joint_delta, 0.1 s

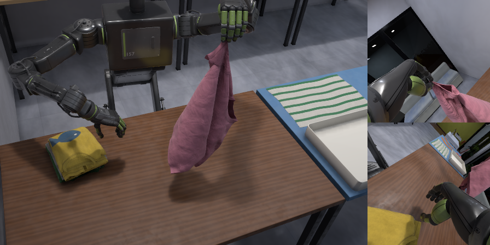R joints 80 52 -74 93 117 -79 -61, 455 -182 147, 0 2 -100, -17 99 1, 45, tips 15 17 125, 21 77 126, 4 77 125, -13 78 121, -27 79 109. L joints 119 30 -59 70 69 -82 25, 584 166 588, 48 -12 -87, -84 22 -50, 0, tips 15 -43 122, 21 -57 125, 4 -55 124, -12 -52 121, -28 -54 110. Torso joints 334. Base. Camera 1480 -224 1138, -70 22 -68, 25 97 6

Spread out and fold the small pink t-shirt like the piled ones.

R500500500499500500499499t500500500i500500500m500500500r500501500l500501500 L500499500499500500500500t501496498i500504498m500501500r500499500l500500500 B498504547
